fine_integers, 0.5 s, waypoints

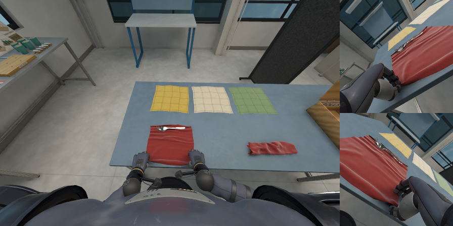R 282 -123 16, 5 1 -100, 100 -1 5, 35, tips 14 21 124, 21 72 125, 4 71 125, -12 73 122, -27 74 109. L 283 132 19, 21 0 -98, -98 2 -21, 0, tips 15 -43 122, 21 -56 125, 4 -55 124, -13 -52 122, -28 -54 109. Base. Head 0 54. Camera 122 0 716, 58 0 -81, 0 -100 0
28222,-12270,1576,22127,21820,657,3544,1423,2112,12400,2065,7162,12543,401,7148,12508,-1244,7268,12154,-2750,7412,10933,28287,13185,1894,-20913,21330,-2252,0,1547,-4263,12226,2074,-5592,12478,410,-5548,12433,-1280,-5213,12176,-2789,-5406,10936,0,0,0,-5,9478

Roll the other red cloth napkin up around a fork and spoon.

28534,-12379,1161,21995,21706,735,2236,1519,2937,12296,2062,6539,12440,404,6881,12505,-1242,6621,12153,-2761,6897,10934,28354,13179,1922,-20918,21333,-2244,2,1596,-4818,12002,2034,-5022,12278,420,-5385,12358,-1280,-5207,12178,-2780,-5402,10937,3,-1,-1,-16,9476
